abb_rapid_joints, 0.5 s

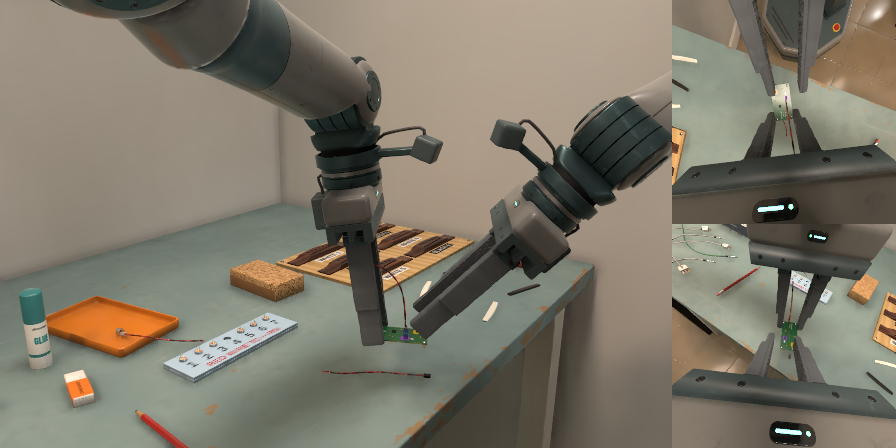R joints 56 -12 -114 90 15 -55 68, 385 343 890, 31 60 -74, 89 -46 1, 35. L joints 30 65 -62 109 67 -69 -75, 421 391 867, -6 -14 -99, -90 43 0, 33. Torso joints 902. Camera -168 605 1167, 92 -27 -28, -28 -96 -1
T_ROB_R: MoveAbsJ [55.9,-11.9,-113.6,90.4,15.3,-54.7,67.7], vmax, fine, tool0;
T_ROB_R: g_MoveTo 35.3;
T_ROB_L: MoveAbsJ [30.3,65.4,-62.4,109.2,67.3,-68.9,-75.4], vmax, fine, tool0;
T_ROB_L: g_MoveTo 33.0;
Set_torso [902.2];

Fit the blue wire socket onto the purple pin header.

T_ROB_R: MoveAbsJ [57.9,-7.3,-113.4,103.2,14.1,-62.1,70.1], vmax, fine, tool0;
T_ROB_R: g_MoveTo 36.4;
T_ROB_L: MoveAbsJ [29.2,61.0,-57.1,98.8,67.0,-65.2,-46.5], vmax, fine, tool0;
T_ROB_L: g_MoveTo 22.5;
